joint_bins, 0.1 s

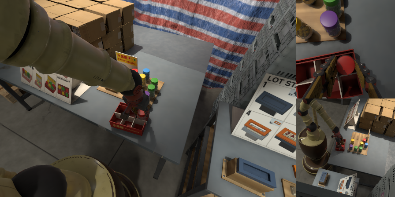R joints 4 -21 42 119 8 23 -18, 455 -11 87, 31 4 -95, 12 -99 0, 43. Torso joints 54. Base. Camera 136 -225 632, 57 33 -76, 54 -84 4

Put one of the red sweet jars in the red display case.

128 128 128 128 128 128 128 111 128 128 128 128
